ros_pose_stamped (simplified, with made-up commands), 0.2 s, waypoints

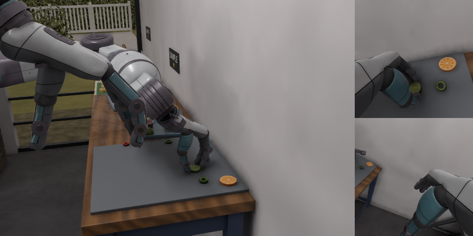R 582 -329 312, 1 0 -100, 100 0 1, 119, tips 21 -14 152, 30 130 154, 6 130 155. L 793 99 33, 0 1 -100, -80 -60 -1, 33, tips 22 -32 153, 34 -85 155, 9 -86 155. Camera 679 -806 496, 7 94 -33, 100 -9 -3
right_pose: {position: {x: 0.5818, y: -0.3290, z: 0.3124}, orientation: {x: 0.706, y: 0.708, z: 0.006, w: 0.004}}
right_gripper: {position: 0.1190}
right_thumb: {thumb_x: 0.0213, thumb_y: -0.0136, thumb_z: 0.1519}
right_index: {index_x: 0.0299, index_y: 0.1296, index_z: 0.1536}
right_middle: {middle_x: 0.0058, middle_y: 0.1303, middle_z: 0.1545}
left_pose: {position: {x: 0.7929, y: 0.0986, z: 0.0334}, orientation: {x: -0.894, y: 0.448, z: 0.002, w: 0.005}}
left_gripper: {position: 0.0325}
left_thumb: {thumb_x: 0.0217, thumb_y: -0.0324, thumb_z: 0.1531}
left_index: {index_x: 0.0338, index_y: -0.0846, index_z: 0.1545}
left_middle: {middle_x: 0.0091, middle_y: -0.0860, middle_z: 0.1546}

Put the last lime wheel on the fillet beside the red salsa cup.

right_pose: {position: {x: 0.5820, y: -0.3291, z: 0.3123}, orientation: {x: 0.707, y: 0.707, z: 0.000, w: 0.000}}
right_thumb: {thumb_x: 0.0212, thumb_y: -0.0135, thumb_z: 0.1519}
right_index: {index_x: 0.0300, index_y: 0.1295, index_z: 0.1536}
left_pose: {position: {x: 0.7728, y: 0.1059, z: 0.0319}, orientation: {x: -0.866, y: 0.500, z: 0.004, w: 0.002}}
left_gripper: {position: 0.0308}
left_thumb: {thumb_x: 0.0216, thumb_y: -0.0338, thumb_z: 0.1525}
left_index: {index_x: 0.0338, index_y: -0.0848, index_z: 0.1544}
left_middle: {middle_x: 0.0091, middle_y: -0.0863, middle_z: 0.1544}
